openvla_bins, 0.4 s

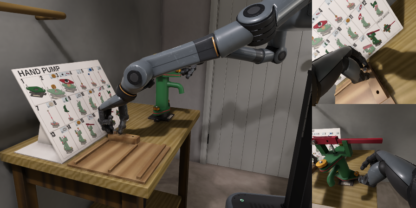R 134 -136 1111, -33 88 -34, -87 -14 48, 10, tips 17 28 123, 25 65 125, 6 44 75, -13 40 67. L -139 85 789, 0 97 25, 90 11 -42, 24, tips 17 -26 124, 25 -67 124, 6 -67 124, -13 -41 66. Base. Camera 326, 1 -97 -26

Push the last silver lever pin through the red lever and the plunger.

128 128 128 128 128 128 27 128 128 128 128 128 128 128 128 128 128 128 128 128 128 128 128 128 128 30 128 121 128 128 134 128 128 133 128 128 128 128 128 128 128
